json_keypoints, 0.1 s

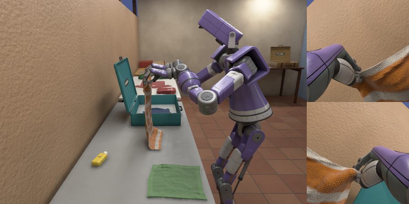R 572 -124 427, 71 1 -71, 71 1 71, 0, tips 15 47 121, 28 53 125, 4 57 125, -13 50 122. L 570 102 427, 70 1 -71, -71 -1 -70, 0, tips 14 -40 125, 21 -51 126, 2 -49 125, -12 -47 121. Base. Camera 475 1388 683, 4 -96 -28, -100 -3 -2
{"right": {"points": [487.3, -125.2, 511.8, 565.0, -124.4, 419.8, 579.2, -124.3, 433.9], "thumb": [15.3, 46.9, 121.4], "index": [28.1, 53.5, 125.0], "middle": [3.8, 56.7, 125.3], "ring": [-12.7, 50.3, 121.7]}, "left": {"points": [485.5, 100.9, 511.9, 563.0, 102.2, 419.8, 577.2, 102.3, 433.9], "thumb": [14.1, -40.5, 124.7], "index": [21.3, -50.6, 125.8], "middle": [1.7, -49.1, 125.4], "ring": [-12.4, -46.8, 121.3]}, "base": [0.0, 0.0, 0.000]}

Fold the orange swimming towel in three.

{"right": {"points": [508.1, -124.5, 497.6, 586.1, -123.4, 405.8, 600.2, -123.3, 420.0], "thumb": [19.1, 71.3, 108.2], "index": [19.3, 36.2, 116.3], "middle": [4.7, 45.6, 120.1]}, "left": {"points": [506.0, 100.7, 496.8, 583.7, 101.8, 404.8, 597.8, 101.9, 418.9], "thumb": [19.2, -76.8, 105.4], "index": [18.4, -27.8, 114.4], "middle": [4.6, -39.2, 119.8], "ring": [-12.4, -47.3, 121.6]}, "base": [0.1, 0.2, 0.000]}
